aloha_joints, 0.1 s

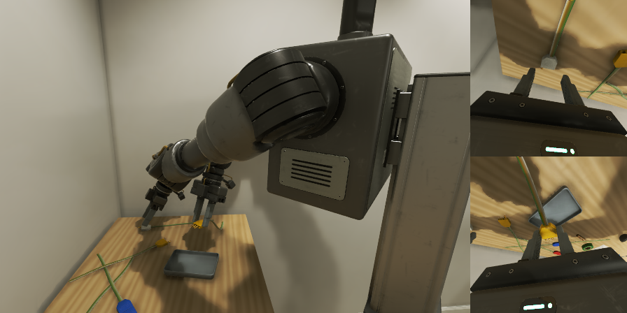R joints 88 -2 -113 101 -44 -9 95, 407 106 125, -2 40 -92, -100 -6 -1, 31. L joints 58 -5 -51 32 -47 -79 140, 682 142 45, 27 45 -85, -86 51 0, 52. Torso joints 817. Base. Camera -96 552 500, 62 -75 -24, -77 -64 2
[1.021, -0.088, -0.897, 0.555, -0.819, -1.377, 2.452, 0.48, 1.539, -0.032, -1.973, 1.759, -0.773, -0.160, 1.659, 0.28, 0.817, 0.000, 0.000, 0.000]

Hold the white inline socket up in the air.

[1.016, -0.108, -0.949, 0.488, -0.724, -1.310, 2.393, 0.48, 1.539, -0.032, -1.973, 1.759, -0.773, -0.160, 1.659, 0.00, 0.817, 0.000, 0.000, 0.000]
